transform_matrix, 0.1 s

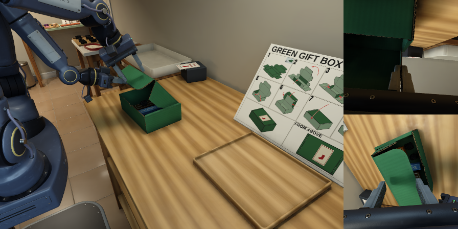R 469 -41 211, 42 10 -90, -89 24 -38, 60. L 478 103 130, 92 6 -38, -7 100 -1, 2. Base. Camera 233 -760 478, 40 76 -52, 87 -50 -6
right matrix: -0.182 -0.891 0.417 0.469 -0.965 0.243 0.097 -0.041 -0.188 -0.385 -0.904 0.211; gripper: 0.060
left matrix: -0.376 -0.070 0.924 0.478 -0.033 0.997 0.062 0.103 -0.926 -0.007 -0.377 0.130; gripper: 0.002
base: 0.000 0.000 0.000

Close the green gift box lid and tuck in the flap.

right matrix: 0.027 -0.940 0.341 0.482 -0.999 -0.014 0.039 -0.008 -0.032 -0.342 -0.939 0.217
left matrix: -0.373 -0.072 0.925 0.478 -0.036 0.997 0.063 0.103 -0.927 -0.010 -0.374 0.130; gripper: 0.000
